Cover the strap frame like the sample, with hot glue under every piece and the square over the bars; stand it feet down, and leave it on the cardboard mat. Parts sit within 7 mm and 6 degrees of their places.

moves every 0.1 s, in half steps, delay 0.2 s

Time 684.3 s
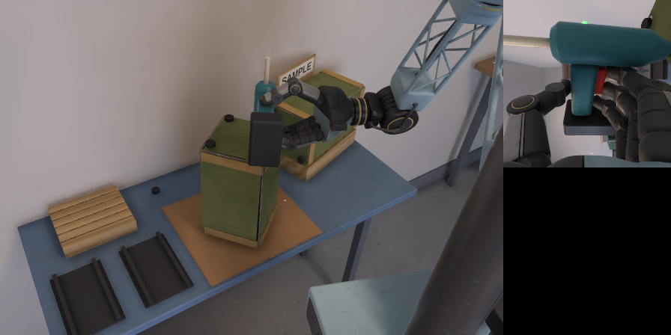C541 R512635449401500488501600491046t500465675i530534678m500534678r470519679e602530412

R505468502502500499500t500511498i500495499m500496499r500485495
R528468514517502494500t500509498r500486495
R554476533532506492500t500508498i500494499m500495499
R575496554540508491500r500485494
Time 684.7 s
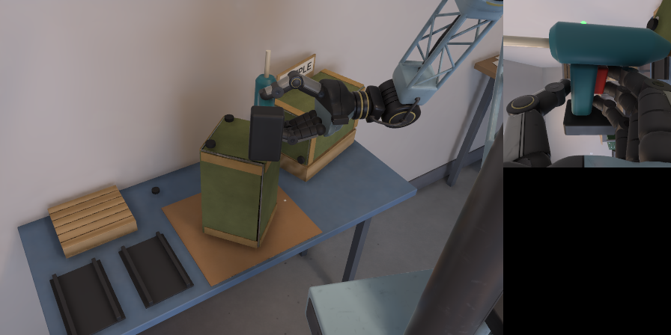C541 R514630450401503489503600496050t500464675i530537678m500537678r470519679e602526406

R586520569543508489500t500508499i500494499m500495499r500484494
R593546583545512488500
R595566589548516489500t500508499i500495499m500496499r500486495
R591582590550518489500
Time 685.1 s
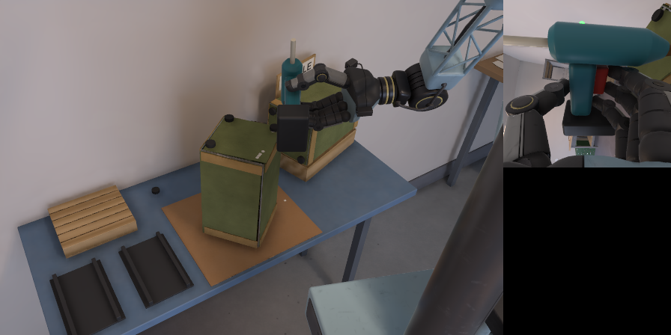C541 R532634465401513499512595528052t500462676i530537678m500537678r470517678e608527405

R584594589550522489500
R577604584549526487500r500488495
R574610576547530488500e547568569
R566612569544532487500
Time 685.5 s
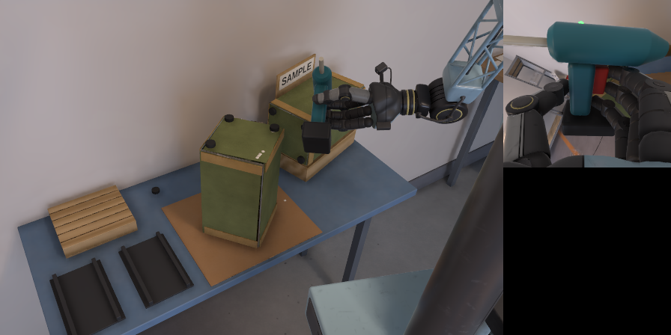C541 R551655484404518519526577558053t500461676i530538678m500538678r470517678e619539419

R557614562543536483500r500488496
R549612550540538482500e524582568
R542610540539540480500e513586569
R533604529537542479500e514592564
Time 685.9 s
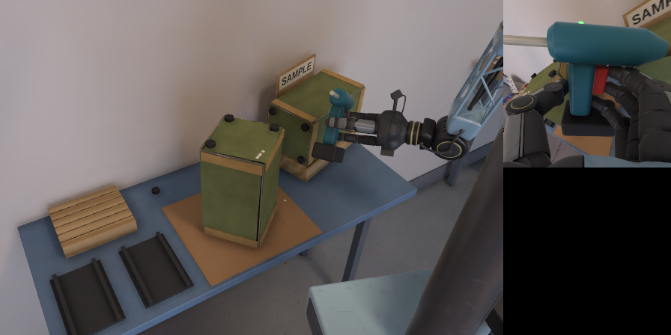C541 R563676498412517544546555570053t500461676i530538678m500538678r470517678e626551431

R528596518534546478500
R520590506531548477500
R511582495530550473500
R504574485524548471500
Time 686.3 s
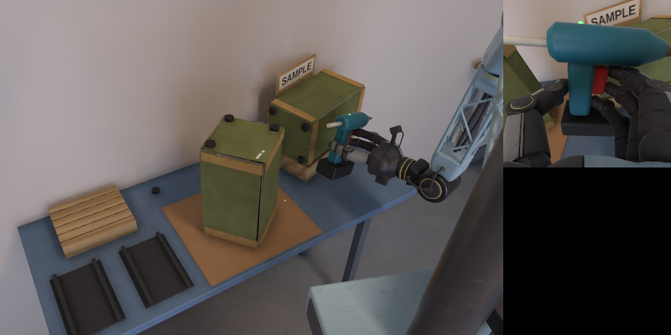C541 R572700504436512576576524560054t500460676i530538678m500537678r470516678e630577448

R502562479517540475500
R495554480511530482500
R497546488
R496538495
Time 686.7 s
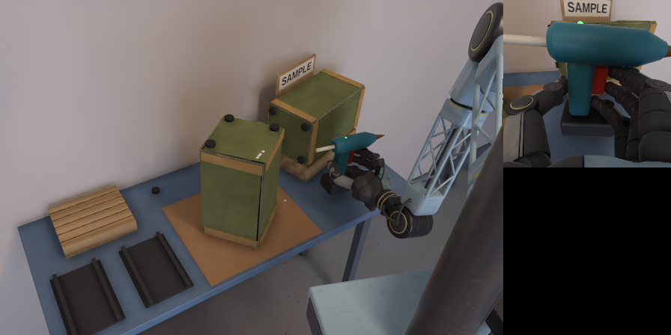C541 R573715502463509592593501538054t500460676i530538678m500537678r470515678e626598458

R499528498500502500500
R499522498t500507499i500497500m500498500r500494498
R500514500t500501500i500499500m500499500r500499500
R503506501t500500499i500501500m500501500r500501500
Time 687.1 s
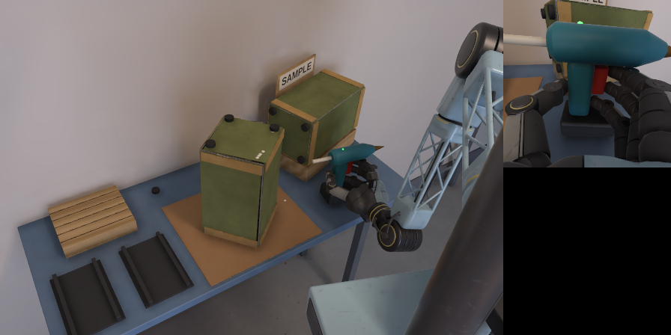C541 R573722501465509593594500535055t500460676i530538678m500537678r470515678e625605461

R503504501500500500500t500501500
Rt500501500i500501500m500501500r500502500
Rt500501500i500501500r500502500
Rt500497500i500504500m500504500r500504500
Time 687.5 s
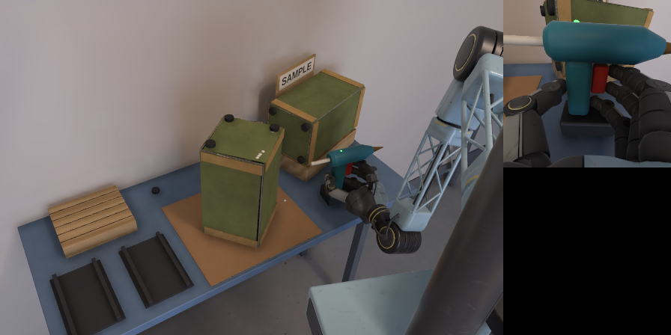C541 R573723501465508593594500535060t500456676i530539678m500539678r470516678e625607461

Rt500493500i500508500m500508500r500510500
R499502498t500489499i500510500m500511500r500517500
R502504499t500493499i500507500m500507500r500518500
R503504497t500498500i500502500m500502500r500516500
R505504491t500502500i500499500m500499500r500513500e518510496
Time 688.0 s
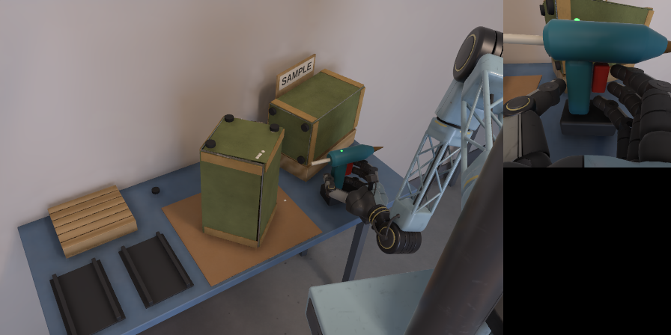C541 R573723501465508593594500535072t500451676i530546678m500546678r470525678e625608461

R508502479t500503500i500498500m500498500r500510500e543514489
R515500460i500498500m500498500e559518484
R521496440t500502500m500498500e577524476
R525492423e568526476
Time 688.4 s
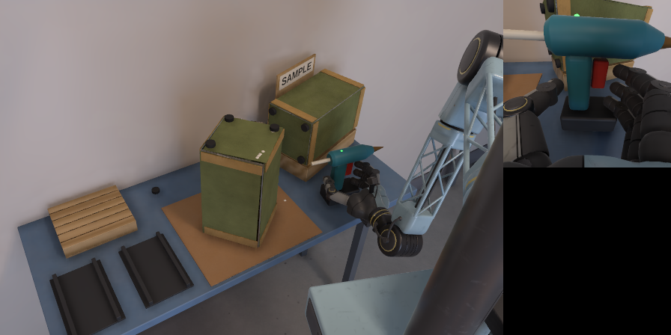C541 R575724498465509593594500535075t500450676i530548678m500548678r470544678e633611459

R524484428499494498500t500503500i500497500m500498500r500497500e551500477
R513472455495478489500t500506500i500494500m500494500r500493500e525446473
R506462480494468481500t500509500i500491500m500491500r500490500
R504458489492464477500t500511500i500489500m500489500r500488500
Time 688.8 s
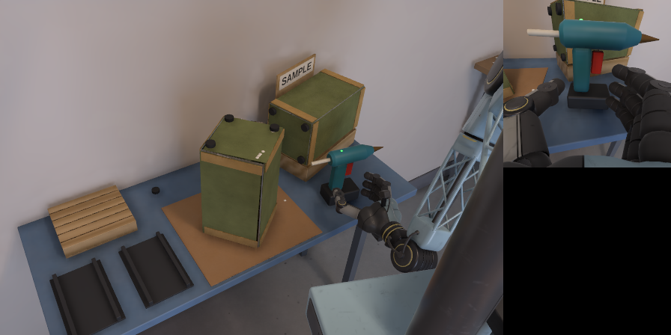C541 R579722483462510592593499538072t500452676i530546678m500546678r470545678e644608454

R500454491491462480500t500512500i500488500m500489500r500489500
R497448488490464483500t500511500i500494500m500494500r500495500
R494442487491466484500t500505500i500494500m500495500r500496500
R492440486491466484500i500498500m500499500
